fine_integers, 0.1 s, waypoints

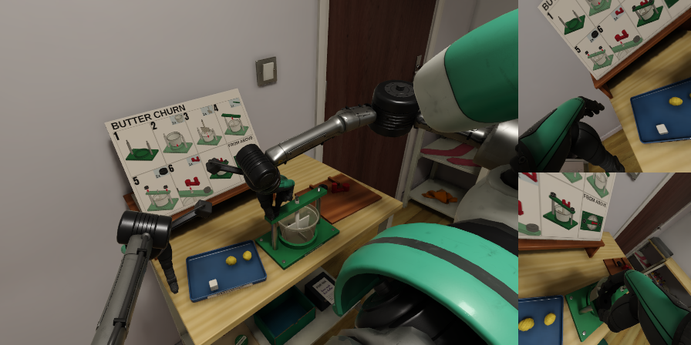R 468 85 146, 1 0 -100, 56 -83 0, 21, tips 9 33 123, 25 67 125, 6 72 125, -10 43 56, -22 42 51. L 492 358 124, 0 0 -100, -100 -1 0, 96, tips 15 12 123, 21 -106 124, 4 -106 125, -13 -107 122, -28 -104 102. Base. Camera 16 407 601, 71 -47 -52, -59 -80 -8
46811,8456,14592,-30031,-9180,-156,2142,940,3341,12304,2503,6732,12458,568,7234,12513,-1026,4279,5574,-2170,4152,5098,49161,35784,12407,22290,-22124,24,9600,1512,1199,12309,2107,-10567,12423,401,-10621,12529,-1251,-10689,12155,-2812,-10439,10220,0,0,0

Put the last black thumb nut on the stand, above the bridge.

46705,8214,14578,-30625,-6982,-121,0,2784,7058,10311,2064,5027,11867,501,5083,11692,-973,4154,5676,-2126,4149,5104,49100,35749,12474,22216,-22204,-10,9600,1512,1199,12309,2107,-10567,12423,401,-10622,12529,-1251,-10689,12155,-2812,-10439,10220,24,2,-11
